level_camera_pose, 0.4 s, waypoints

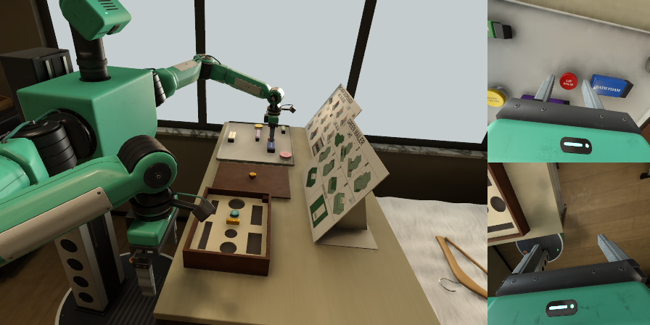R -133 436 387, 0 100 0, -10 0 -100, 110. L 168 616 1362, 0 100 0, -8 0 -100, 53. Base. Camera 1469, 2 49 87, 100 -4 0
R467609347500600500490500400110 L542654591500600500492500400053 B500500500

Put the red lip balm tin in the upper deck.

L542655591
